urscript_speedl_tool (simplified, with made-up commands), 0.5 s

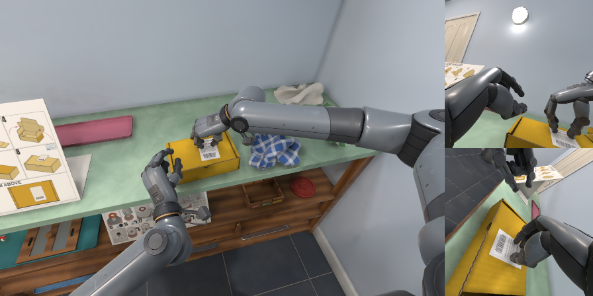R -50 492 478, -9 95 30, -100 -7 -6, 20, tips 16 28 125, 25 64 125, 6 64 125, -14 64 121. L -135 436 368, 14 26 95, 68 68 -29, 6, tips 17 -31 124, 25 -62 124, 6 -44 75, -13 -40 66. Base. Camera 1395, 0 73 68, 100 0 0

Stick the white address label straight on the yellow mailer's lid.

right: speedl(in_tool([0.011, -0.004, 0.012, 0.00, 0.00, 0.00]), a=5)
right: rq_move(204)
right: set_thumb([0.002, 0.004, -0.001])
right: set_index([0.000, 0.000, 0.000])
right: set_middle([0.000, 0.000, 0.000])
right: set_ring([0.000, 0.000, 0.000])
left: speedl(in_tool([-0.011, -0.025, -0.012, 0.00, 0.00, 0.00]), a=5)
left: rq_move(240)
left: set_thumb([0.000, 0.000, 0.000])
left: set_index([0.000, 0.000, 0.000])
left: set_middle([0.000, 0.000, 0.000])
left: set_ring([0.000, 0.000, 0.000])
set_base([0.000, 0.000, 0.000])
